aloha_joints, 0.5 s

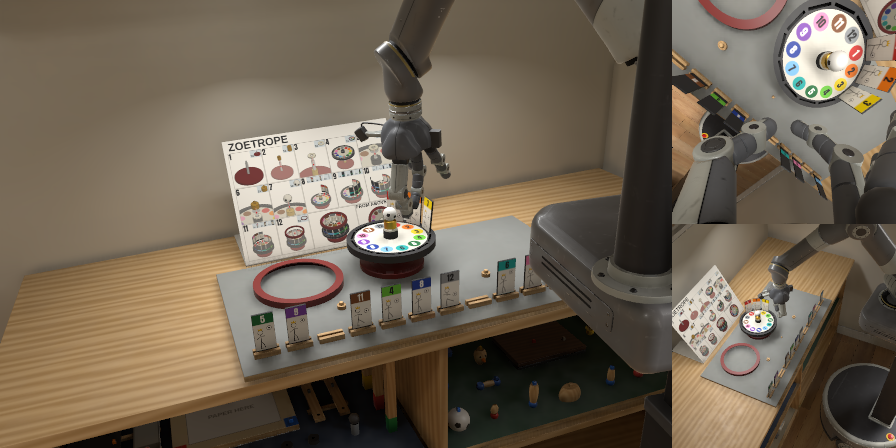R joints -47 32 -24 109 2 46 42, 533 227 963, 6 -4 -100, 79 -61 8, 17, tips 0 -21 175, 30 124 157, 0 19 178, -30 125 157. Torso joints 812. Base. Camera -548 529 1414, 91 -13 -40, -17 -98 -7
[-0.822, 0.564, -0.415, 1.909, 0.030, 0.796, 0.735, 0.11, 0.000, -0.021, 0.175, 0.030, 0.124, 0.157, 0.000, 0.019, 0.178, -0.030, 0.125, 0.157, 0.812, 0.000, 0.000, 0.000]

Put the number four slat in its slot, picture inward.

[-0.949, 0.434, -0.244, 2.153, -0.079, 0.555, 0.494, 0.11, 0.000, -0.021, 0.175, 0.030, 0.125, 0.157, 0.000, 0.019, 0.178, -0.030, 0.125, 0.158, 0.812, 0.000, 0.000, 0.000]
